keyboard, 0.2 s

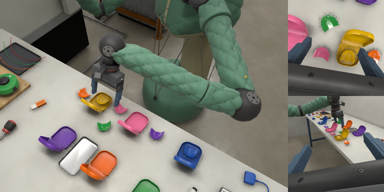R -324 622 1078, 41 7 -91, -86 -29 -41, 110. L -140 753 587, -19 94 -28, -83 0 56, 98. Camera 867, 1 79 62, 100 -1 0

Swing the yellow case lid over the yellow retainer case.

R> a1 L> a33 f6 w15
